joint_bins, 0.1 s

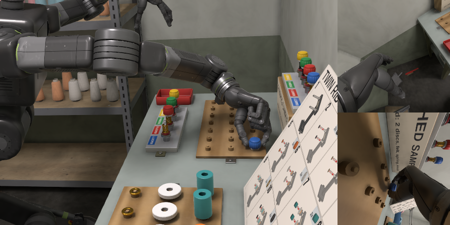R joints 107 34 -119 76 -138 86 -129, 643 -400 26, -18 -76 -63, 97 -26 3, 12, tips 15 28 124, 15 65 125, 7 45 62, -10 42 56, -22 42 51. L joints 96 61 -55 123 73 -98 55, 468 253 195, 0 0 -100, -100 0 0, 96, tips 15 12 123, 21 -106 124, 4 -106 125, -13 -107 122, -28 -104 102. Torso joints 178. Base. Camera 362 -1309 508, 8 92 -39, 99 -12 -7

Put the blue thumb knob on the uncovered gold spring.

128 128 128 128 128 128 128 0 128 128 128 128 128 128 128 128 128 128 128 128 128 128 128 128 128 128 128 128 128 128 255 128 128 128 128 128 128 128 128 128 128 128 128 128 128 128 128 128 128 128
